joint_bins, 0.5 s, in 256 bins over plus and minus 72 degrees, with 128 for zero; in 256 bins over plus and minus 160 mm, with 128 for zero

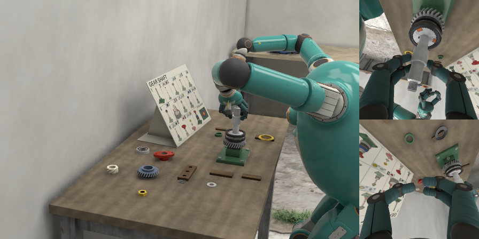R joints 89 98 -59 115 -57 58 64, 481 -227 206, 19 57 -80, -88 46 11, 13, tips 0 -16 130, 12 14 130, -12 15 131. L joints 125 68 -97 122 -52 41 66, 384 2 179, -14 -60 -78, 98 0 -18, 26, tips 0 23 145, 12 -23 147, -12 -17 146. Torso joints 410. Camera 60 1807 766, 28 -91 -32, -95 -30 3

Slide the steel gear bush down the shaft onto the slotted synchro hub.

128 128 128 128 128 128 128 26 128 128 128 128 128 128 128 128 128 124 124 120 128 122 119 126 22 128 128 128 128 128 128 128 128 128 128
